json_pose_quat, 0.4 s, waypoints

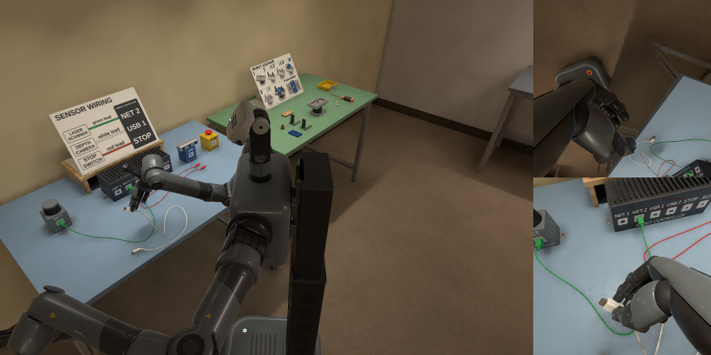R 572 -196 144, 34 54 -77, 30 -83 -46, 4, tips 16 37 123, 25 59 125, 6 57 125, -14 43 56. L 539 306 224, 25 -93 -25, 27 -18 95, 26, tips 17 -25 123, 25 -68 125, 6 -68 125, -13 -40 66. Base. Camera -9 844 1091, 4 -80 -60, -100 -5 0
{"right": {"position": [0.572, -0.196, 0.144], "rotation": [0.269, -0.935, -0.102, -0.210], "gripper": 0.004, "thumb": [0.016, 0.037, 0.123], "index": [0.025, 0.059, 0.125], "middle": [0.006, 0.057, 0.125], "ring": [-0.014, 0.043, 0.056]}, "left": {"position": [0.539, 0.306, 0.224], "rotation": [0.613, 0.767, 0.188, 0.016], "gripper": 0.026, "thumb": [0.017, -0.025, 0.123], "index": [0.025, -0.068, 0.125], "middle": [0.006, -0.068, 0.125], "ring": [-0.013, -0.040, 0.066]}, "base": [0.000, 0.000, 0.000]}

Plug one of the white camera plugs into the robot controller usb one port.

{"right": {"position": [0.569, -0.287, 0.124], "rotation": [0.397, -0.889, 0.072, -0.216], "gripper": 0.000, "thumb": [0.021, 0.064, 0.111], "index": [0.024, 0.044, 0.119], "middle": [0.006, 0.043, 0.117], "ring": [-0.013, 0.042, 0.056]}}
